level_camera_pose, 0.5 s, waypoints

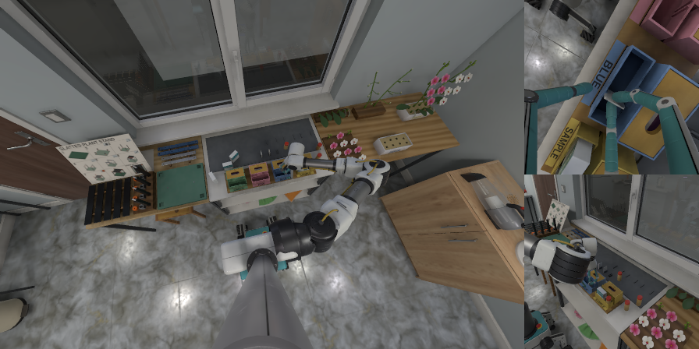R 158 1111 443, -7 100 -2, -25 0 97, 21, tips 0 -38 199, 7 4 199, -5 3 199. Base. Camera 1930, 0 93 36, 100 0 0
R540778361493600498475500597021t500500500i500500500m500500500 B500500500

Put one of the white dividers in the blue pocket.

R540778361493600498475500597028i505503500m496502499
